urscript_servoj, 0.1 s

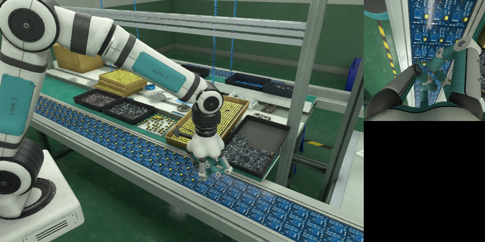R joints 26 17 109 0 55 9, 501 -216 42, 0 0 -100, 82 -58 0, 29, tips 0 28 100, 26 -9 109, 7 10 147, -16 21 108, -12 -4 147. Torso joints 471. Base. Camera 77 -656 565, 54 69 -49, 78 -62 -2
servoj([0.4571, 0.2917, 1.8981, 0.0001, 0.9513, 0.1585])
rq_move(209)
set_thumb([0.000, 0.028, 0.100])
set_index([0.026, -0.009, 0.109])
set_middle([0.007, 0.010, 0.147])
set_ring([-0.016, 0.021, 0.108])
set_little([-0.012, -0.004, 0.147])
set_torso([0.471])
set_base([0.000, 0.000, 0.0000])

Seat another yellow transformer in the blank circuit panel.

servoj([0.4565, 0.3021, 1.9089, 0.0002, 0.9301, 0.1587])
rq_move(210)
set_ring([-0.016, 0.022, 0.108])
